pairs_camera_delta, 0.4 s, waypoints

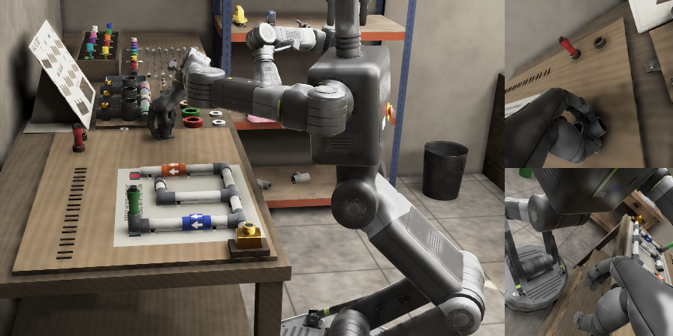R 61 -178 2060, 1 92 38, 19 38 -91, 42, tips 15 18 124, 24 75 125, 6 75 125, -10 40 66, -21 39 60. L -263 -108 2023, -2 92 38, 80 -21 56, 21, tips 15 -29 124, 24 -66 125, 6 -65 125, -10 -40 64, -21 -39 57. Base. Camera 1571, 2 -92 -38

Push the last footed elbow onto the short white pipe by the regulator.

R: position x=-1 y=+1 z=-1 grip=+1 thumb thumb_x=+0 thumb_y=+0 thumb_z=+0 index index_x=+0 index_y=+0 index_z=+0 middle middle_x=+0 middle_y=+0 middle_z=+0 ring ring_x=+0 ring_y=+0 ring_z=+0 little little_x=+0 little_y=+0 little_z=+0 | L: position x=-1 y=-2 z=-1 grip=-15 thumb thumb_x=+1 thumb_y=-18 thumb_z=-6 index index_x=-2 index_y=+10 index_z=-3 middle middle_x=+0 middle_y=+10 middle_z=-3 ring ring_x=+0 ring_y=+0 ring_z=-4 little little_x=+1 little_y=-1 little_z=-3 | base forward=+0 left=+0 turn_left=+0.0
